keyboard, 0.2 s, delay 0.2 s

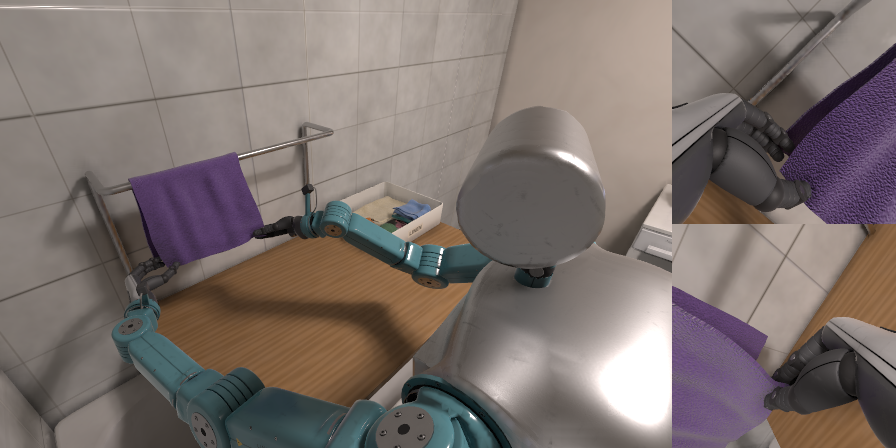R -207 467 742, -98 12 -19, -9 56 82, 0, tips 14 37 126, 21 50 125, 4 49 126. L -425 504 655, 33 0 94, 94 -3 -33, 34, tips 15 -22 125, 21 -72 125, 4 -72 125. Base. Camera 762, -1 51 86, 100 1 0

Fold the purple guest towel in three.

L> d6 w2
